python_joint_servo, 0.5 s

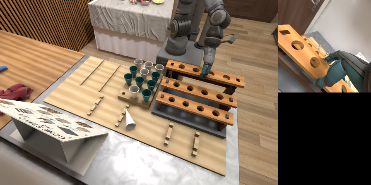R joints -40 -9 -3 125 -36 39 60, 395 185 208, 0 0 -100, 100 0 0, 54, tips 12 5 104, 18 72 105, 3 72 105. Torso joints 516. Base. Camera 955 96 636, -59 -24 -77, -39 92 1
arm.servo_j([-0.690, -0.160, -0.047, 2.181, -0.625, 0.676, 1.049])
arm.gripper.move(0.054)
arm.move_thumb(0.012, 0.005, 0.104)
arm.move_index(0.018, 0.072, 0.105)
arm.move_middle(0.003, 0.072, 0.105)
torso.move(0.516)
base.move(0.000, 0.000, 0.000)

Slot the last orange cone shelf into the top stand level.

arm.servo_j([-0.691, -0.165, -0.028, 2.209, -0.640, 0.677, 1.093])
arm.gripper.move(0.040)
arm.move_thumb(0.013, 0.028, 0.102)
arm.move_index(0.017, 0.056, 0.104)
arm.move_middle(0.003, 0.064, 0.104)
